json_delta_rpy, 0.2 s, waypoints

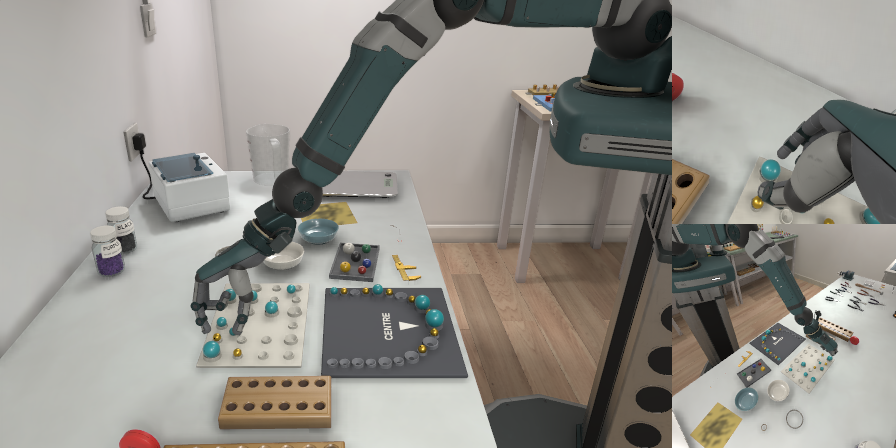R 585 472 64, -9 32 -94, 96 28 0, 19, tips 15 23 124, 15 71 126, 6 43 74. Camera 172 1036 570, 33 -83 -44, -93 -36 -1

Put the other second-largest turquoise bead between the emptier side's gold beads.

{"arm": {"position": {"x": -0.1, "y": -0.1, "z": -0.2}, "rotation": {"roll": 0.0, "pitch": 0.1, "yaw": 0.0}, "thumb": {"thumb_x": 0.5, "thumb_y": 0.3, "thumb_z": 0.1}, "index": {"index_x": -0.1, "index_y": -0.6, "index_z": 0.0}, "middle": {"middle_x": -0.1, "middle_y": 0.2, "middle_z": 0.3}}}
